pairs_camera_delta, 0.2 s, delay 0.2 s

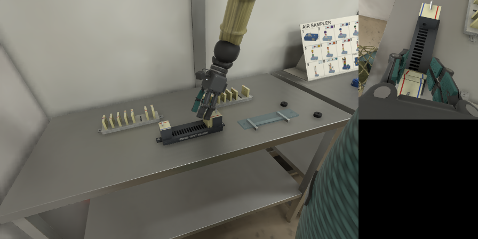R 85 -31 685, -34 89 29, -24 -38 89, 51. Base. Camera 457, -10 -82 -57

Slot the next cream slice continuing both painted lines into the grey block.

position x=+1 y=-4 z=-11 rotation rx=+7.7 ry=-1.9 rz=+1.4 grip=-10 | base forward=+0 left=+0 turn_left=+0.0
